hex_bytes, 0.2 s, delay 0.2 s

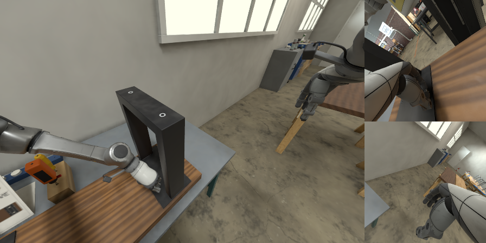R 369 198 317, 0 100 0, 59 0 80, 62, tips 12 12 134, 25 90 135, 6 90 135, -11 91 131. L -129 577 258, 16 98 15, -87 6 48, 0, tips 18 -39 123, 19 -61 124, 7 -48 70, -11 -45 62. Base. Head -2 37. Camera 1292, 0 61 79, 100 0 0

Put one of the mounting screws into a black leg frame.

800800800800800800672800800800800800800800800800800800800800800800800800800F4C7FD82E8017FE7D4803800800800800800800800800800800800
